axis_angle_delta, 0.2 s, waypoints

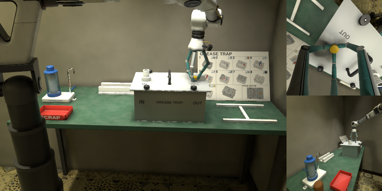R 276 -751 200, 2 2 -100, 16 99 2, 24, tips 0 -19 197, 17 9 197, -16 9 198. Base. Camera -843 -244 610, 90 -19 -39, -22 -98 -1

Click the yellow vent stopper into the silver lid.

position: 0.0 0.0 0.5; rotation: 0.51 0.72 0.48 0.5; gripper: 3.1; thumb: 0.0 3.1 -1.2; index: -4.0 -2.2 -2.1; middle: 3.8 -2.2 -2.0
base: 0.0 0.0 0.0
